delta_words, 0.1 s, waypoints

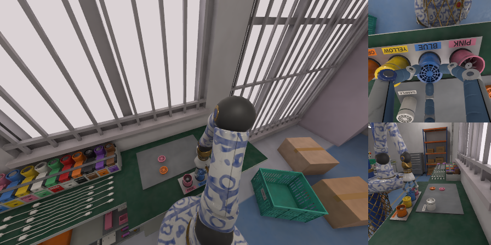R 104 718 400, 0 100 0, -98 0 20, 42, tips 0 -28 145, 26 14 145, -25 15 145. Base. Camera 1550, 0 63 77, 100 0 0

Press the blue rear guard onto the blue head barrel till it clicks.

R down 14 cw 1 close 14t500503500i494497500m507496499 B501500501
